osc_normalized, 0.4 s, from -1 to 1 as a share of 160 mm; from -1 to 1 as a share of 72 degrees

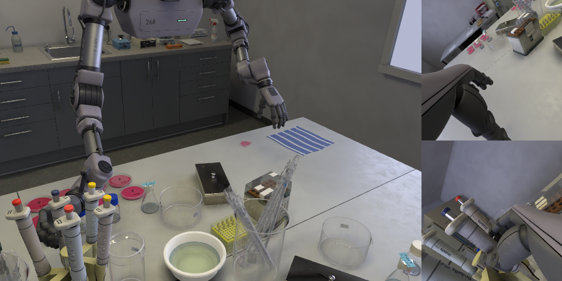R 594 -509 225, 100 0 4, 0 -100 6, 22, tips 16 27 124, 22 64 126, 5 64 125, -12 63 122, -31 60 110. L 250 374 203, 0 0 -100, -100 0 0, 96, tips 15 12 123, 26 -105 124, 5 -106 125, -16 -106 122, -40 -102 103. Base. Camera 1335 -576 802, -76 47 -44, 51 86 4

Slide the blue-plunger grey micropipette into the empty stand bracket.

[-0.140, 0.001, 0.000, 0.000, 0.000, 0.000, 0.26, -0.005, -0.056, 0.000, 0.008, 0.065, 0.000, 0.000, 0.057, 0.001, -0.007, 0.063, 0.000, -0.005, 0.052, 0.000, 0.000, 0.000, 0.000, 0.000, 0.000, 0.000, -1.00, 0.000, 0.000, 0.000, 0.000, 0.000, 0.000, 0.000, 0.000, 0.000, 0.000, 0.000, 0.000, 0.000, 0.000, 0.000, 0.000, 0.000, 0.000]
